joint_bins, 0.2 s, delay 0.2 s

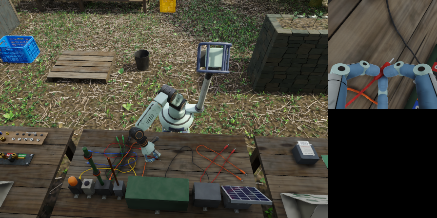R joints 33 18 80 39 79 -53, 522 -157 48, 20 47 -86, 96 9 27, 10, tips 0 -14 132, 10 6 131, -11 8 132. Torso joints 26. Base. Camera 1261 -80 1359, -67 -2 -74, -3 100 0

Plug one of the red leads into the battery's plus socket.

124 120 131 131 123 142 0 128 128 128 128 128 128 128 128 128 128 128 128 128
